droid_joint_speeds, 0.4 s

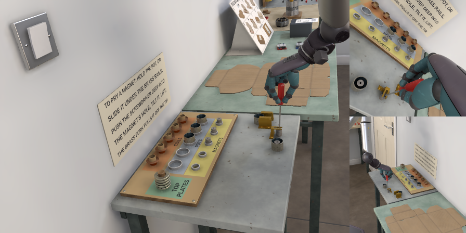R joints -1 50 -38 130 -48 -54 30, 434 -146 115, 11 -6 -99, 99 9 10, 5, tips 15 36 124, 23 53 125, 6 59 125, -10 42 56, -22 42 51. Torso joints 788. Base. Camera 242 772 554, 46 -77 -44, -88 -44 -15

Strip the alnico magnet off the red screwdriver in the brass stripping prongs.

[-0.02, -0.07, -0.02, 0.02, -0.04, 0.03, 0.02, 1.00, 0.000, 0.001, 0.001, 0.000, 0.000, 0.000, 0.000, 0.000, 0.000, 0.000, 0.000, 0.000, 0.000, 0.000, 0.000, 0.000, 0.000, 0.000, 0.000]
